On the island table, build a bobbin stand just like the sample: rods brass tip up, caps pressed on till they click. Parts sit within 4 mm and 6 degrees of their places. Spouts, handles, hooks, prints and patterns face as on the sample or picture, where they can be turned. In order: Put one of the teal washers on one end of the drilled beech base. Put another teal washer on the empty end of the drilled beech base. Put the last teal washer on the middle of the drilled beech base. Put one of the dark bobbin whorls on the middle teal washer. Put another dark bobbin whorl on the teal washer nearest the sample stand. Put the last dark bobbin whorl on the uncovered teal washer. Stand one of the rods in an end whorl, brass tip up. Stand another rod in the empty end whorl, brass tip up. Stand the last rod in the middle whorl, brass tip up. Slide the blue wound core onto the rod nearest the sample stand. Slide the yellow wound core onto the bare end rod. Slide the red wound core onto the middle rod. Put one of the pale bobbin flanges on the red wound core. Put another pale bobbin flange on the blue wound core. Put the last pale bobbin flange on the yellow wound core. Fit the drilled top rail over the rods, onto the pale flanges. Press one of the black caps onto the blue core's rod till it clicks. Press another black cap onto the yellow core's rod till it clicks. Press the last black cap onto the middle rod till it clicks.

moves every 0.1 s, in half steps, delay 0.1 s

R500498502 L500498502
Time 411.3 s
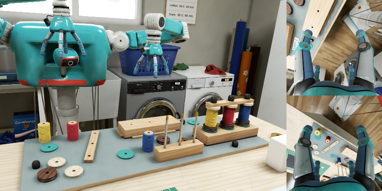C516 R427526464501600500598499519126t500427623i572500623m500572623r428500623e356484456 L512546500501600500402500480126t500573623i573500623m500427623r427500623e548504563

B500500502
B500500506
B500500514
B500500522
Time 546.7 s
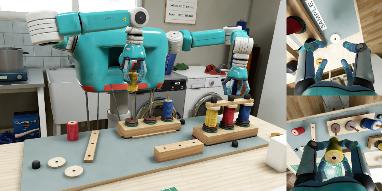C516 R493546454499600500586501449033t500477622i522500623m500523622r476500622e427503428 L605565494500600500431500572060t500537623i537500623m500464623r463500623e618503564

hold
hold
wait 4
R498498502
R498502504
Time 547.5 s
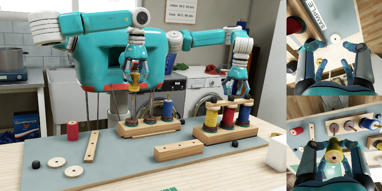C516 R494546455500600500586500449033t500477622i522500623m500523622r476500622e428503428 L605565494499600500431499572060t500537623i537500623m500464623r463500623e618503564

R498506508
R498506508
R498506508
R496506508
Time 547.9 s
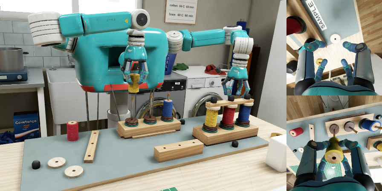C516 R494547456500600500586500449033t500477622i522500623m500523622r476500622e428504428 L605565494499600500430499572060t500537623i537500623m500464623r463500623e618503564

R496506508
R498506508
R498506508
R498506508
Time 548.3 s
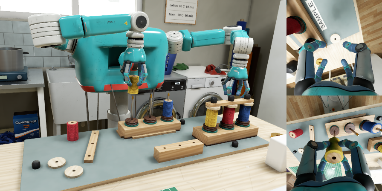C516 R494549457500600500586500449033t500477622i522500623m500523622r476500622e428505428 L605565494499600500430499572060t500537623i537500623m500464623r463500623e618503564

R498506506
R498508506
R498508504
R500508502
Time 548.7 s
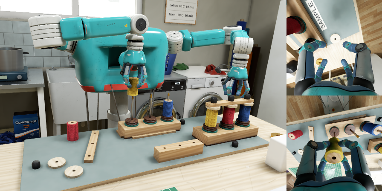C516 R493552458500600500586500449033t500477622i522500623m500523622r476500622e428506428 L605565494499600500430499572060t500537623i537500623m500464623r463500623e618503564

R500508500
R500508500
R500508502
R498508502
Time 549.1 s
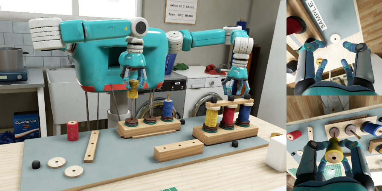C516 R493554458500600500586500449033t500477622i522500623m500523622r476500622e428508428 L605565494499600500430499572060t500537623i537500623m500464623r463500623e618503564

R498504502
R500500502
hold
hold
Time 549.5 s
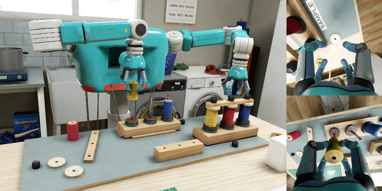C516 R493556458500600500586500449033t500477622i522500623m500523622r476500622e428509428 L605565494499600500431499572060t500537623i537500623m500464623r463500623e618503564

R498506502
R498518502
R500536502
R500550504
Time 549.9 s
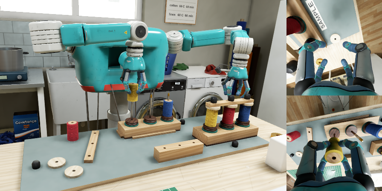C516 R493558458500600500586500449033t500477622i522500623m500523622r476500622e428510428 L605565494499600500430499572060t500537623i537500623m500464623r463500623e618503564

R498556504
R498556504
R500548502
R500536502
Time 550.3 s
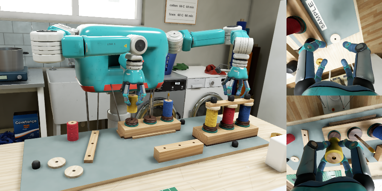C516 R493569459500600500586500449033t500477622i522500623m500523622r476500622e428518428 L605565494499600500431499572060t500537623i537500623m500464623r463500623e618503564

R500522502e498510500
R498514502t500511496i483499493m501484493r516499493e500500500
R500506502t500504499i494500498m500494498r506500498e500502500
Rt500499500i501500500m500501500r499500500
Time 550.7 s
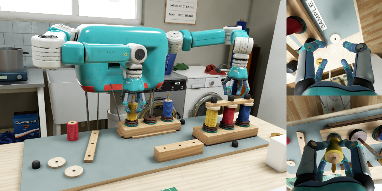C516 R493577459500600500586500449033t500477622i522500623m500523622r476500622e428520428 L605565494499600500430499572060t500537623i537500623m500464623r463500623e618504564

R500498502t500498500i502500500m500502500r498500500
Rt500497500i503500500m500503500r497500500
Rt500496500i504500500m500504500r496500500
hold
Ri504500500r498500500
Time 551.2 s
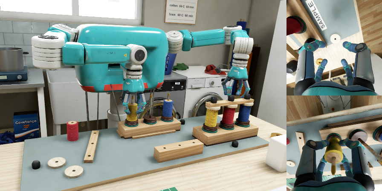C516 R493577459500600500586500449040t500473623i526500623m500527623r473500623e428521428 L605565494499600500430500572060t500537623i537500623m500464623r463500623e618503564

R498496502t500498500i503500500m500502500r499500500
R498486502r499500500
R498472500t500497500i503500500m500503500r497500500
R496448500
